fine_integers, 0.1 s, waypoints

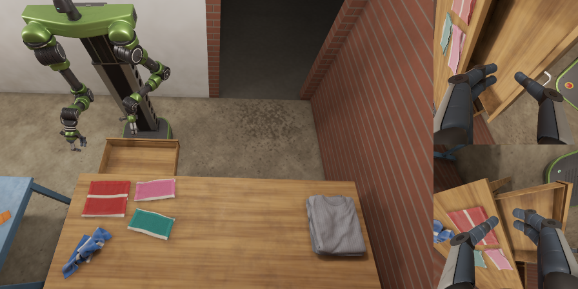R 477 -159 974, 21 0 -98, -96 21 -21, 24, tips 0 -21 145, 12 20 146, -12 20 147. L 315 118 856, 69 2 -72, -66 -40 -64, 29, tips 0 24 145, 12 -23 147, -12 -23 147. Base. Camera 1156 685 2293, -46 2 -89, 3 100 0
47735,-15943,97443,-18654,23066,-2032,2412,0,-2118,14524,1151,2002,14625,-1152,2006,14660,31498,11838,85567,-21650,14040,-8569,2946,0,2379,14514,1152,-2261,14678,-1151,-2293,14666,0,0,0

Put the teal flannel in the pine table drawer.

47768,-15955,97388,-18778,23040,-2063,2401,0,-2096,14517,1151,1993,14629,-1151,2037,14702,37467,10668,87567,-24902,11885,-7868,3030,0,2452,14528,1151,-2251,14683,-1152,-2293,14692,-11,3,1
